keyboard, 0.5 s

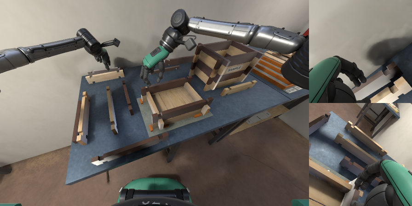R -4 288 370, 1 100 -1, -95 1 -31, 28, tips 15 25 124, 23 68 125, 6 68 126, -10 40 66, -21 39 60. L -281 335 576, -5 99 11, 28 12 -95, 28, tips 15 -25 124, 24 -68 125, 7 -68 125, -10 -41 66, -21 -39 59. Base. Head 0 41. Camera 421, 0 76 65, 100 0 0

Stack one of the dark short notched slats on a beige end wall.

R> a120 f30 w11 q2 x1 L> a31 f13 w20
